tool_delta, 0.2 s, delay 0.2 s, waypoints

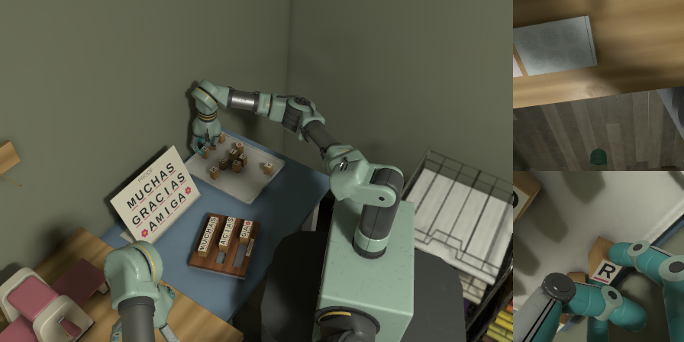R -170 1116 1141, -9 99 4, -90 -10 43, 28, tips 0 27 106, 17 8 147, -18 9 147. L -203 913 412, 0 100 0, 23 0 97, 142, tips 0 82 147, 71 -41 147, -71 -41 147. Base. Camera 1161, 0 73 68, 100 0 0

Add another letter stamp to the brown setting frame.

R501504460500500500486t500500500i490499496m511499496 L500499500500500500500 B500499500
